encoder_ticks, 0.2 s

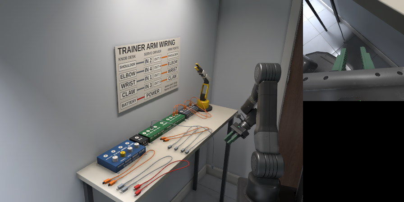R joints 77 31 100 47 77 -134, 245 -294 736, 64 42 -65, 55 -84 0, 30. Torso joints 220. Base. Camera 247 1079 1463, 32 -89 -34, -94 -33 -1
2927,2406,3189,2588,2919,520,30,220,0,0,2048

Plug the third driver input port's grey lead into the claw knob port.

2911,2419,3242,2626,2844,480,30,220,0,0,2048
